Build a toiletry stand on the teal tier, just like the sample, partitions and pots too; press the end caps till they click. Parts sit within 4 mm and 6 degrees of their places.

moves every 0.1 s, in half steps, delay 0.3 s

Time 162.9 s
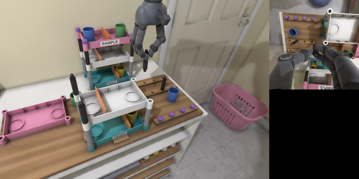C541 R517572386501600500409501458005t500486676i515512677m485514678e625467379

R484514487
R494524493
R498528495
R500518496
Rt500511496
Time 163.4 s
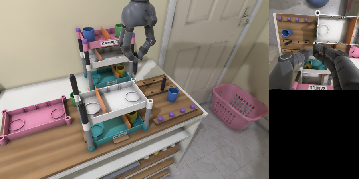C541 R508572380501600500409501457005t500486676i515512677m485514678e615465378

hold
hold
Rt500510495i500493497m500490496
R501500498500500504500
R501502498499500508500t500509496m500491496
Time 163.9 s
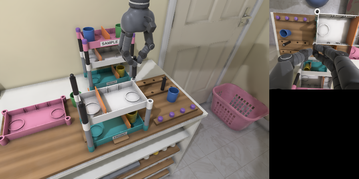C541 R508575380500600500410500457005t500485676i515512677m485514678e614467380

R503504499500500506500t500510496m500490496
R501506498t500513495i500491497m500489496
R498508495i500491496m500488495
R500508496t500514494
R502508496t500513494
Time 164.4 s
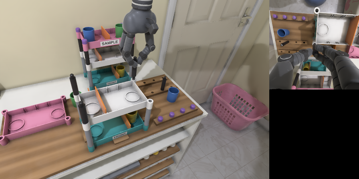C541 R508577380496600500410497457005t500485676i515512677m485514678e618469381

R501508498t500512495i500491497
R501510498
R502508496
R500502496i500492497m500489496e497502501
R499498497t500511496e498498499
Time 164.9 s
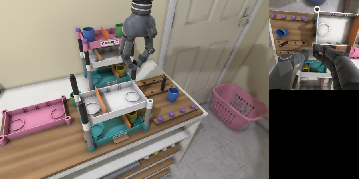C541 R508579380496600500410497457005t500486676i515512677m485514678e618471382

Rt500510496m500490496
Ri500493497
Rt500507497i500495498m500493497
Rt500503499i500498499m500497499
Rt500499500i500501500m500501500
Rt500498500i500502500m500502500
Rt500497500i500503500m500503500
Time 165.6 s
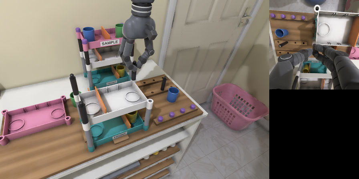C541 R508581380496600500410497457005t500485676i515512677m485514678e617470382

Rt500496500i500505500m500504500
Rt500492500i500510500m500508500
Rt500494500
Rm500504500
Ri500502501
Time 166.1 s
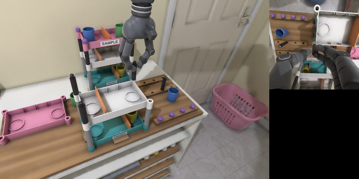C541 R508581380496600500410497457014t500481676i515516677m485518678e617471382

R500496496
hold
R502492496
R501476498
R499458497
R500446496
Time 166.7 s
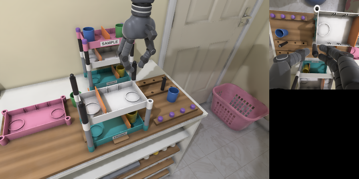C541 R508581380496600500410497457025t500476676i515523678m485524678e617470382

R502444496
R506456502e505480487
R512472507501500498500e508488490
R525488517e519504501
R540504525e531514508
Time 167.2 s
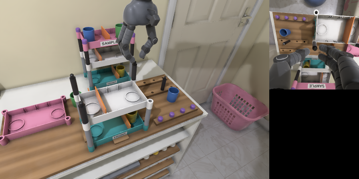C541 R508569380496600500410496457025t500476676i515523678m485524678e619467380

R551514534e543520511
R561520542501500498500e549526512
R569526548e556532512
R575530550501500498500e557536513
R576534553502500496500e557538513
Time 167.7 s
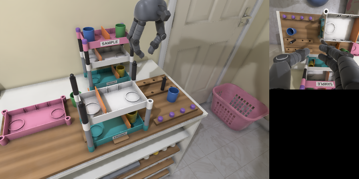C541 R517569386497600500410497457025t500476676i515523678m485524678e627467379

R572538551e552538510
R564542544501500498500e546538510
R557542536501500498500
R542544528
R532548522501500498500
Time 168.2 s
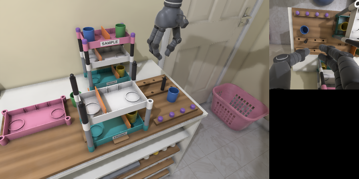C541 R539580403499600500410499457025t500476676i515523678m485524678e644476382

R519550512
R509552504e498522510
R503556499
R502556496
R502548496
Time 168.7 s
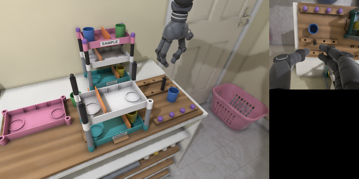C541 R548593409500600499410499457025t500476676i515523678m485524678e651485385

R502534496
R500516496
hold
hold
hold
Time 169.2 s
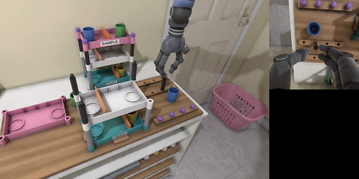C541 R548608410500600500410500457025t500476676i515523678m485524678e650491388

R499510497
R499524497e494524510
R499532497e498540514
R502532496e499538513
R502528496
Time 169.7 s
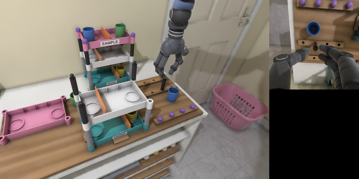C541 R548610409500600500410500457025t500476676i515523678m485524678e650492388

R500518496
R502508496
hold
hold
hold
